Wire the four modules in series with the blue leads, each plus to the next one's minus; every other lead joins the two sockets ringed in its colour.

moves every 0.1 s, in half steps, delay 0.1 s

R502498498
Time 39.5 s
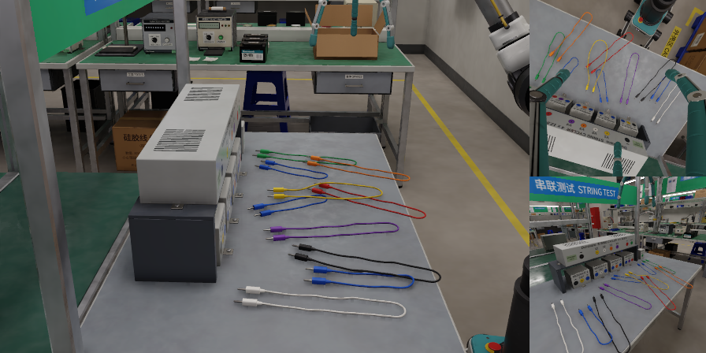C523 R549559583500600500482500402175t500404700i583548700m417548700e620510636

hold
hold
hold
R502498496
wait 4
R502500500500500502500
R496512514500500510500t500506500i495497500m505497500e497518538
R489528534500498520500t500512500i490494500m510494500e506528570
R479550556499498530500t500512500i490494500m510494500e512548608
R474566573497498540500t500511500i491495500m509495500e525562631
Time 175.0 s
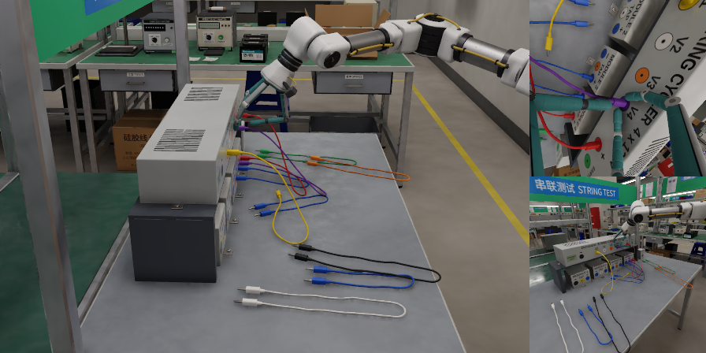C523 R485621616442582503418442505027t500484668i517516698m482510699e613566648

R579440436500504500500i502498501
R583450403500508500500i499494502
R578466378500512500500i498494502
R568480361500516500500i498496501e478468463
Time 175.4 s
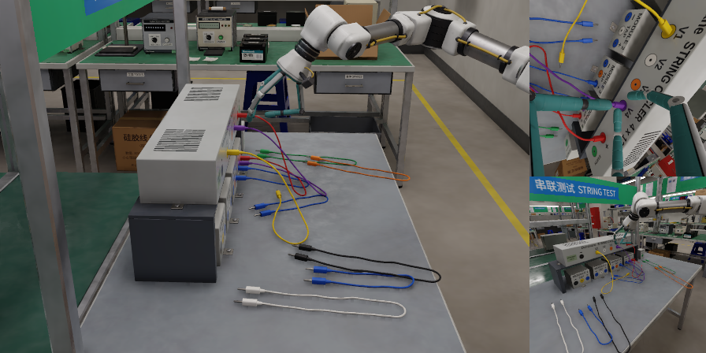C523 R497613604442581505419442507026t500484668i519512699m482510699e616562650

R560490354500518498500
R557494349500520498500i499499500
R555496349500520498500e450470424
R555500349500522500500e447472414
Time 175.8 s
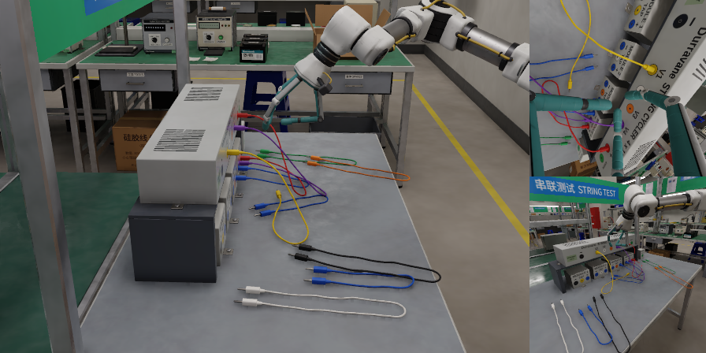C523 R506612582444582511420443516025t500484668i518510699m482510699e610556641

R553498349500522500500e448468404
R555498349500522500500e449470396
R553496349500522500500e450470384
R555496349500522500500e455474380
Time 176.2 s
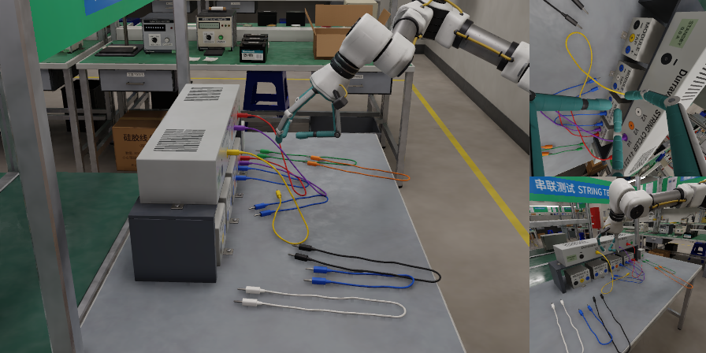C523 R515612557445582519423442526025t500484668i517510699m482510699e602551625

R555498349500520500500e458478371
R555498349500518500500e466480371
R554498353500516500500
R548496373
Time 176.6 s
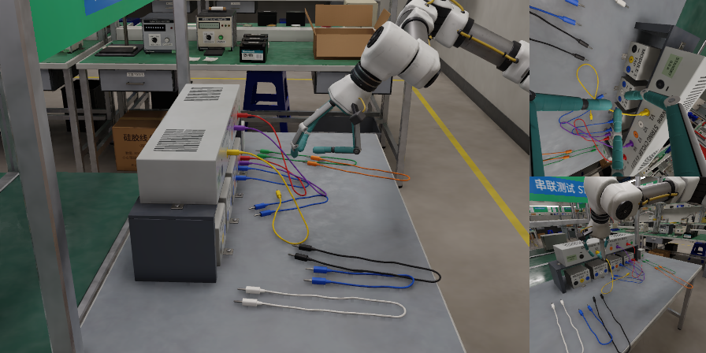C523 R523612534448582524426442534025t500484668i517510699m482510699e596547604

R539498398
R525500434
hold
hold
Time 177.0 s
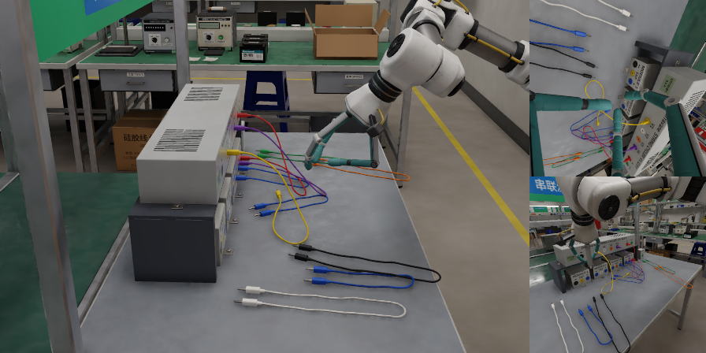C523 R527612524448582525426442535025t500484668i517510699m482510699e594546593

hold
hold
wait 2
R500518500
R498542502
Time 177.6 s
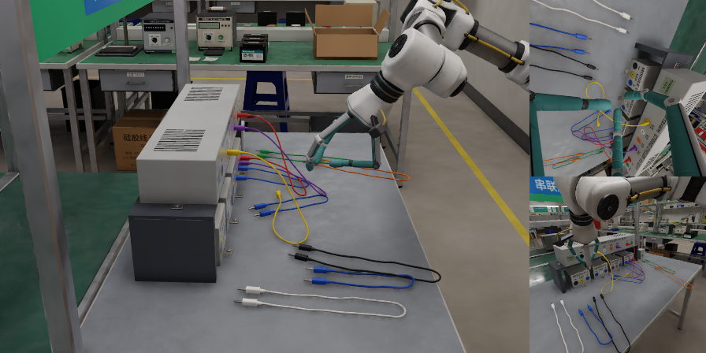C523 R527613524448582525426442535025t500484668i517510699m482510699e594547593

R495578508e483538506
R493604509e479552508
R491622511e477560508
R491632511e475570507
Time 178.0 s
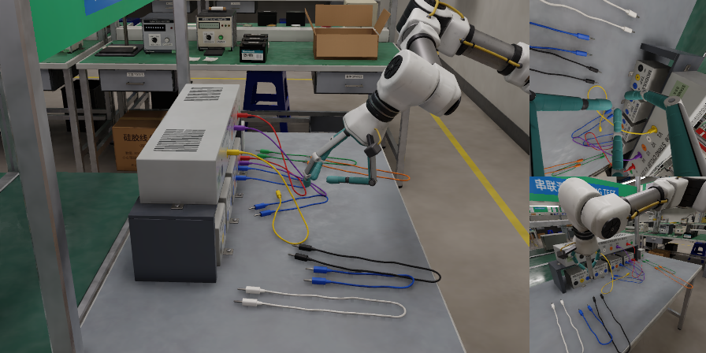C523 R525627525448582525426442535025t500484668i517510699m482510699e591553594

R489636511e477572508
R491634511498500500500e477574504
R493634509e480576502
R495632509e482576500
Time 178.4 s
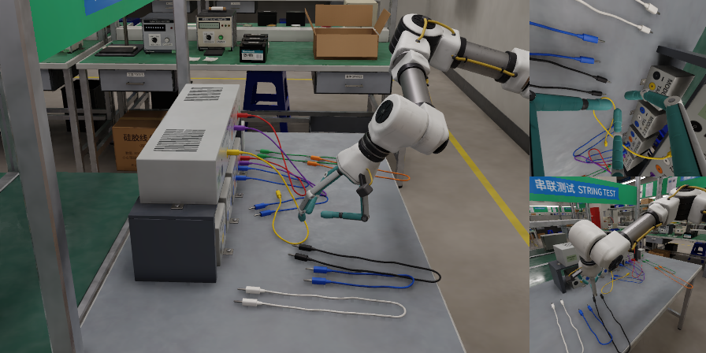C523 R524648527448582524426443535025t500484668i517510699m482510699e588564594

R495620506e485570494
R498600504
R500576500
R502554500
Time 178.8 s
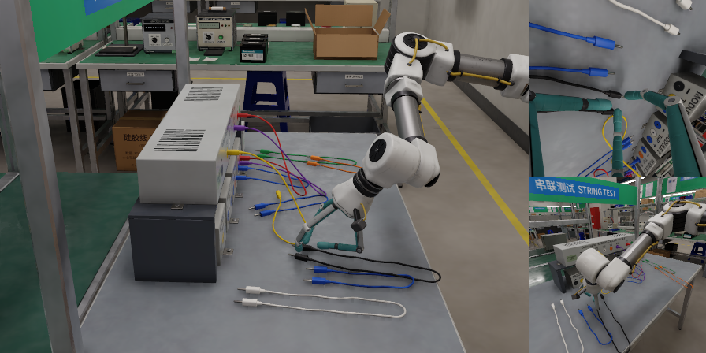C523 R523665528448582524426443535025t500484668i517510699m482510699e586574593

R502530498
hold
hold
hold
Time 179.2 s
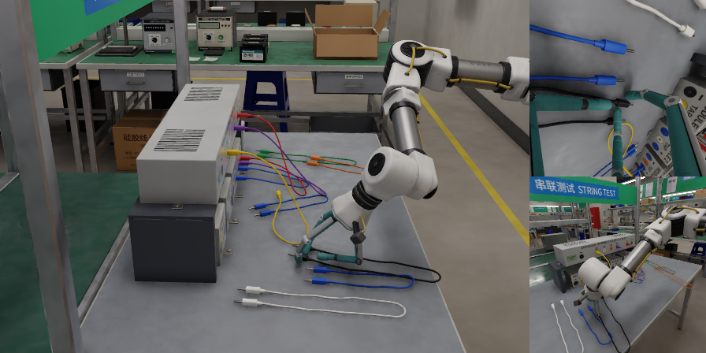C523 R523669528448582524426443535025t500484668i517510699m482510699e585576593

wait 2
Ri494497501m506497501
Ri488493496m512493496
Ri488493496m512493496
Ri488493496m511493496
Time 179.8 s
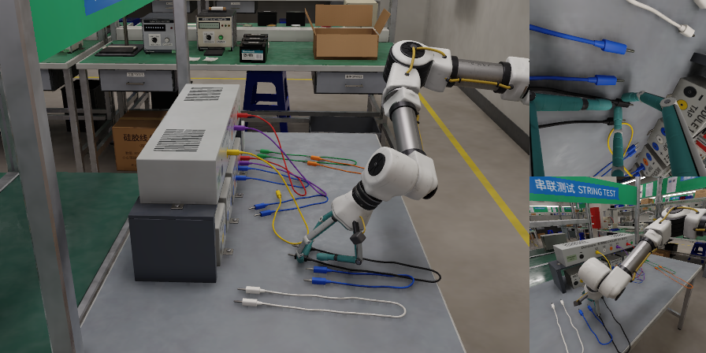C523 R523669528448582524426443535014t500484668i510505698m489505698e585576593

Ri488495495m512494495
Ri488496495m512495495
hold
Ri489498496m512497496
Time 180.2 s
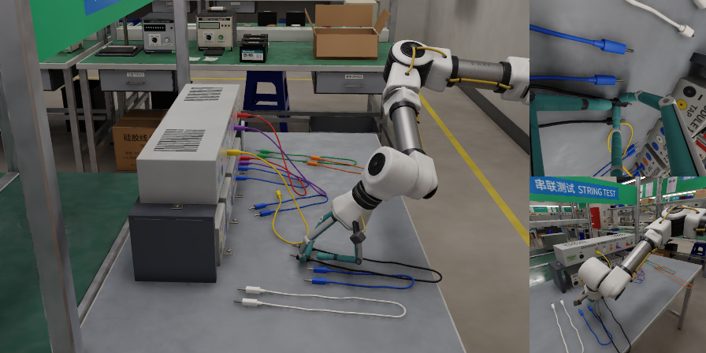C523 R523669528448582524426443535012t500484668i510503697m490504697e585576593

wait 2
R496488498
R488474499500498500500
R474450499500492500500
R464430500500486500500e506466515
R452412499500476500500i488499496m511498496e511454525
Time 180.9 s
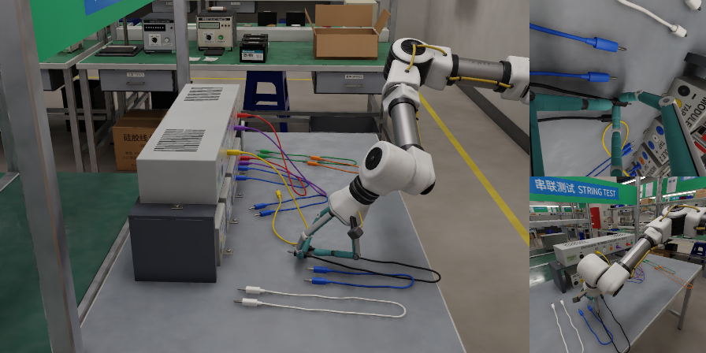C523 R519663528447582522425443533012t500484668i510502697m490503697e586574594

R442406500502466500500e514452534
R428414500502460500500e512464534
R415438501502456500500e509482529
R412490498500458500500
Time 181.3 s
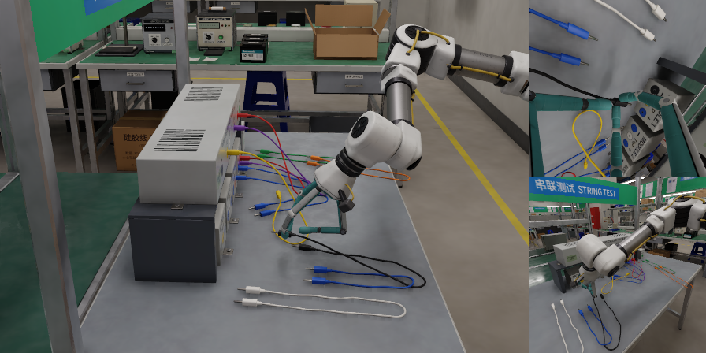C523 R509651528445582513420443518012t500484668i510503697m490503697e588567599

R416536499500462502500
R428560498500472502500
R440562499
R454544499
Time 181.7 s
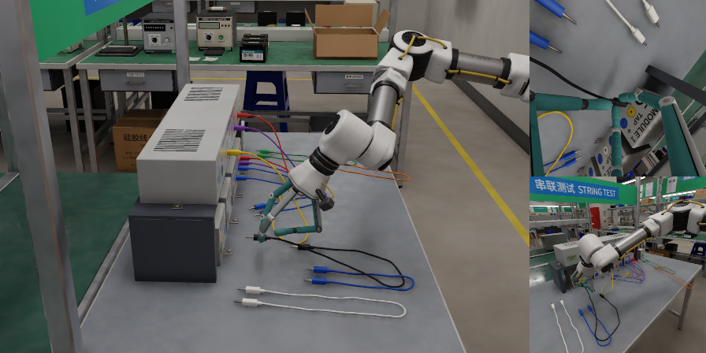C523 R496657527443582503418443504012t500484668i510503697m490503697e586574599

R468530498
R480516500
R490506499
hold
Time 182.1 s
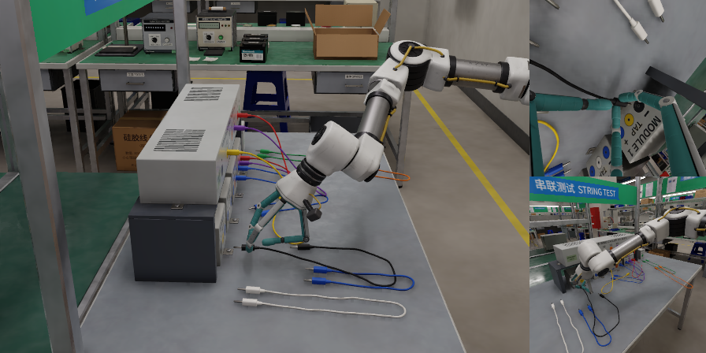C523 R492661527443582502418443503012t500484668i510503697m490503697e586577598

hold
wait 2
R492498499
R480498500500500502500e498504486
R474498499
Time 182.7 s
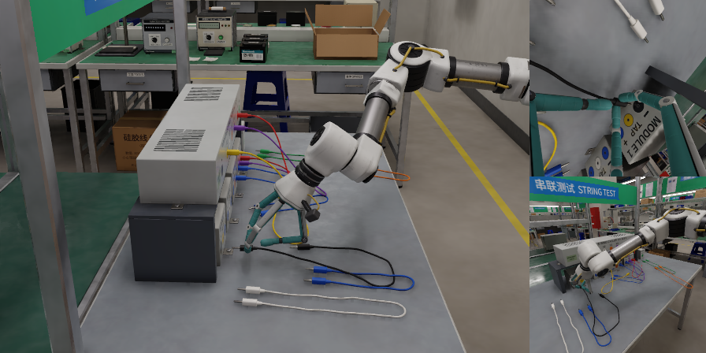C523 R490661527443582502418442503012t500484668i510503697m490503697e585578597

R472498499502500504500
R478496500
R480498498
R482498498
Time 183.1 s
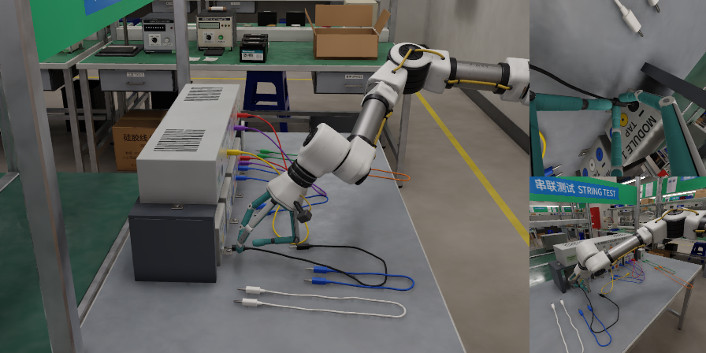C523 R486661527441581503419441503012t500484668i510503697m490503697e585578595

R484498498
R488496499
R494496499
hold
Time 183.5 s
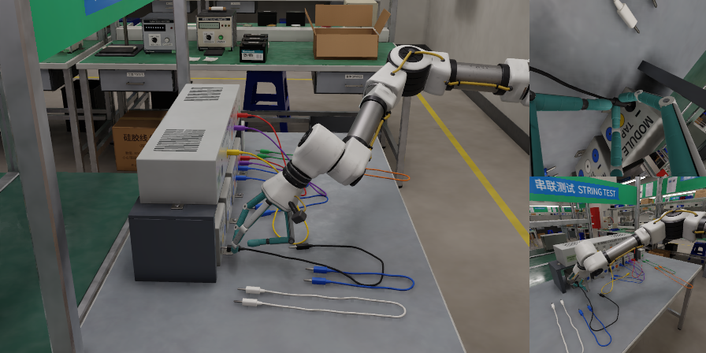C523 R484661527441581503419441503011t500484668i510502697m490502697e585579593

hold
hold
Ri474490488m526490488
hold
Rm526491488
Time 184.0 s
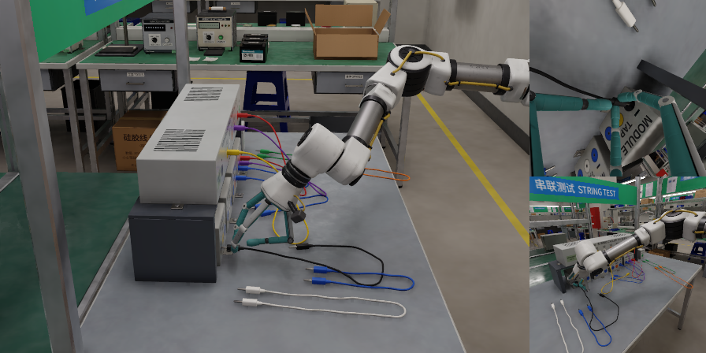C523 R484661528441581503419441503011t500484668i509497696m490497696e585579593

Ri475497490m525496490
Rm525498490
hold
Rm525497490
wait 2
R496494498
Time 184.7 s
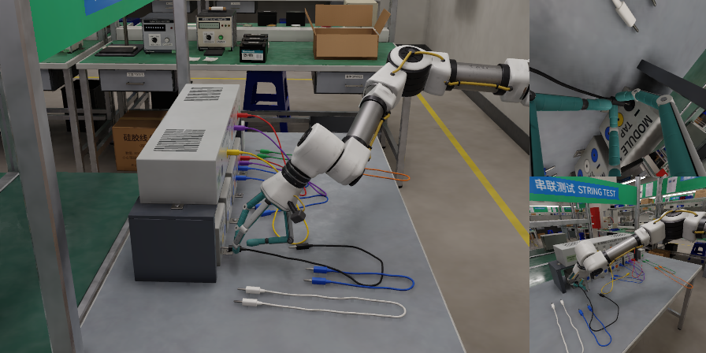C523 R484661527441581503419441503011t500484668i509497696m490497696e585579593

R490492497
R480490496
R474492497
R466490498
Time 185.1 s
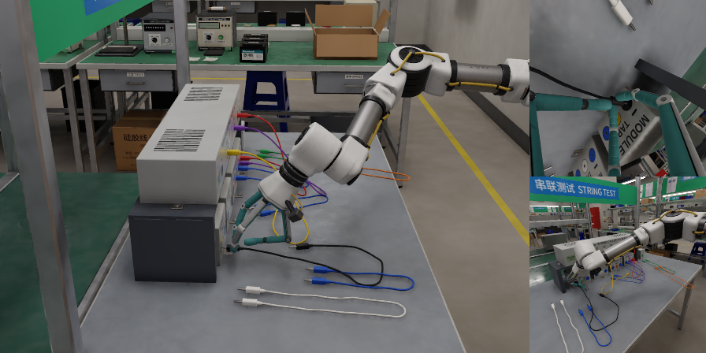C523 R481660527441581503419441503012t500484668i509496695m490495695e585580592

R464492500
R472492501
hold
hold
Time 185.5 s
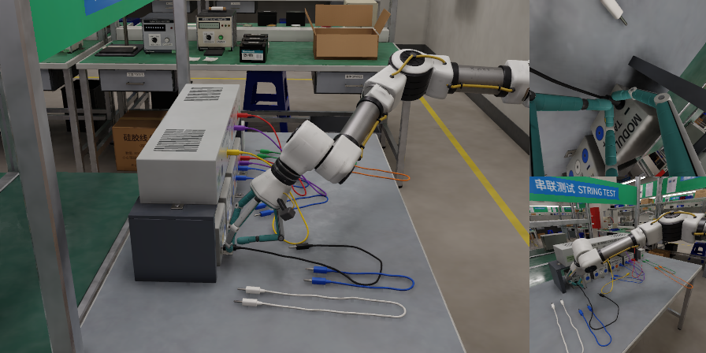C523 R478660527442581503419442503017t500484668i508490693m489488693e584581589

R488498501500500502500
R490498501
hold
hold
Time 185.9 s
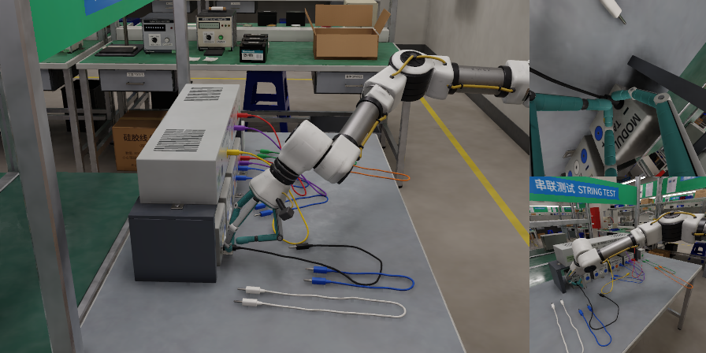C523 R478660527442581502419442503018t500484668i508490693m489487693e584581588

R490498503
R489496505500500504500
R488496503
R490494501
R490496499
R490498497
Re499502490
R490500501
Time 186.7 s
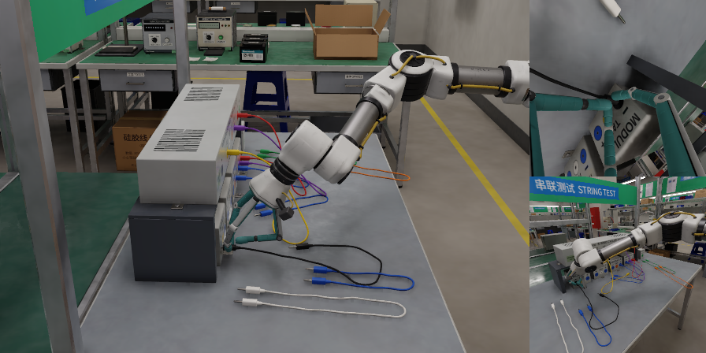C523 R478660527441581502419441503018t500484668i507490693m489486693e584581589

R490498501
hold
hold
R504500500
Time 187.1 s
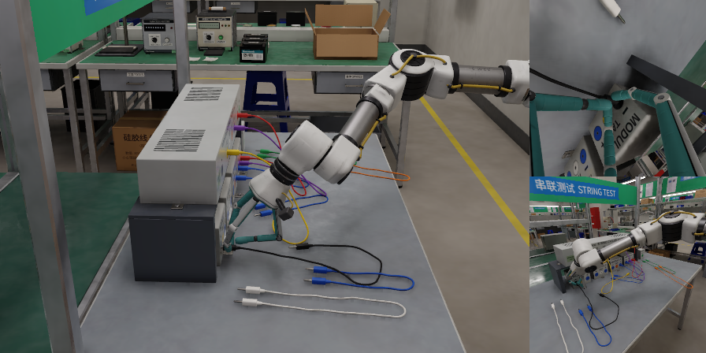C523 R478660527441581502419441503018t500484668i507489693m489486693e584581589

R514502500
R516504500
hold
hold
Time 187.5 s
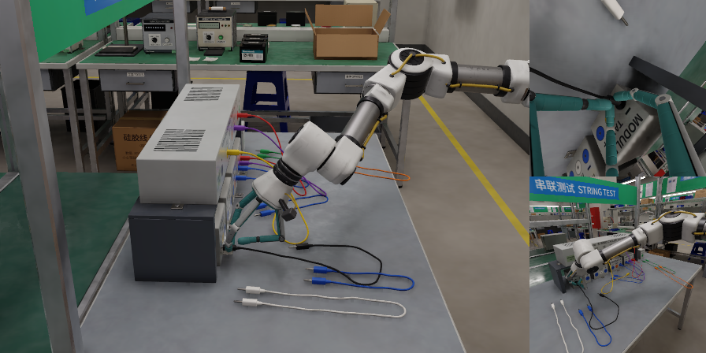C523 R480660527441580502420440503013t500484668i508495695m489492695e584580591

hold
hold
Ri511506502m492505500
Ri516509501m488507498
Rm489506497
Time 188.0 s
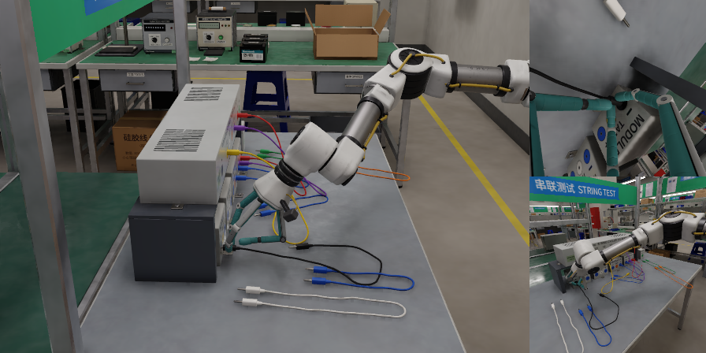C523 R479660527440580502420440503023t500484668i519502696m482497693e585580591

Ri513508501m488508500
Ri501505502m499508504
Ri495504503m504508506
Ri493502502m507505505
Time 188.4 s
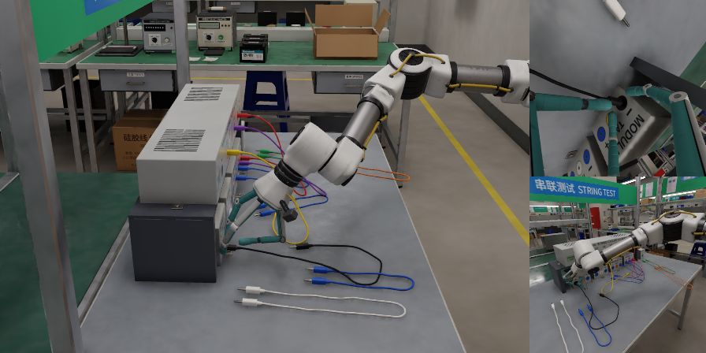C523 R479660527440580502420440503030t500484668i523509698m478506697e585580591

Ri495501501m505503503
Ri494501500
Ri492501500m502502501
Ri489501500m502503501
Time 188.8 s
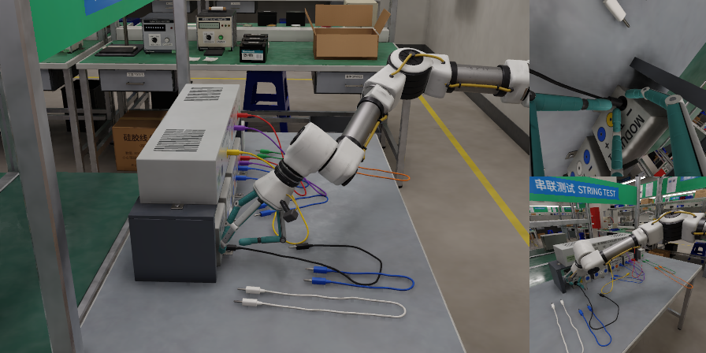C523 R480660527440580502420440503026t500484668i520510700m482508700e585580591

Ri487501499m502504500
Ri486500497m501505499
Ri486500495
R502498504i490502497m498504499
R515502506500502498500i492502497m497503500
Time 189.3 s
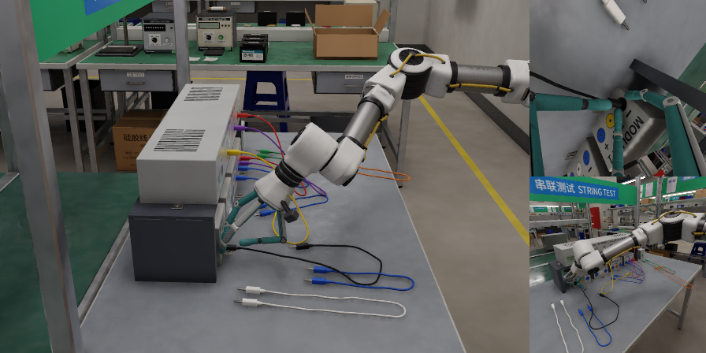C523 R480661526441580502420441502024t500484668i517511700m484510698e585580591

R532506506500504496500m496503502
R542508505i493499497m497500502e502492514
R542506501500504496500i498496499m500497501
R531504495i506496501m502497500
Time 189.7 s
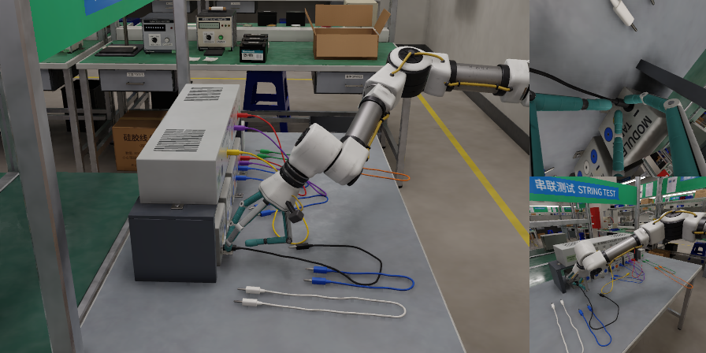C523 R485662527442581503419442504024t500484668i512511698m480512700e585579594

Ri510495502m503498499
Ri506499502
Ri501502501m501500500
Ri496502500m504498500
